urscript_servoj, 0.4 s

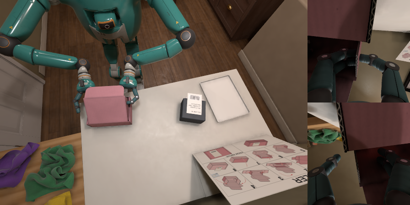R joints 88 52 -96 117 -19 -78 26, 595 -91 103, 97 16 -16, -15 99 5, 89, tips 0 -54 146, 12 53 146, -12 53 147. L joints 80 52 -87 118 -20 -78 18, 595 96 109, 98 -13 -15, 12 99 -4, 0, tips 0 8 128, 12 -8 129, -12 -8 129. Torso joints 433. Base. Camera 836 217 751, -36 2 -93, 7 100 0
servoj([1.5364, 0.9093, -1.6830, 2.0411, -0.3255, -1.3646, 0.4534]) # right
rq_move(74) # right
set_thumb([0.000, -0.054, 0.146]) # right
set_index([0.012, 0.053, 0.146]) # right
set_middle([-0.012, 0.053, 0.147]) # right
servoj([1.4027, 0.9103, -1.5141, 2.0533, -0.3577, -1.3688, 0.3197]) # left
rq_move(255) # left
set_thumb([0.000, 0.008, 0.128]) # left
set_index([0.012, -0.008, 0.129]) # left
set_middle([-0.012, -0.008, 0.129]) # left
set_torso([0.433])
set_base([0.000, 0.000, 0.0000])

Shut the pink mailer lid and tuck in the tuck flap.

servoj([1.5248, 0.9236, -1.7095, 2.1312, -0.3499, -1.4444, 0.4500]) # right
rq_move(73) # right
servoj([1.4003, 0.9094, -1.5157, 2.0502, -0.3564, -1.3633, 0.3224]) # left
set_thumb([0.000, 0.000, 0.123]) # left
set_index([0.012, -0.002, 0.125]) # left
set_middle([-0.012, -0.003, 0.127]) # left
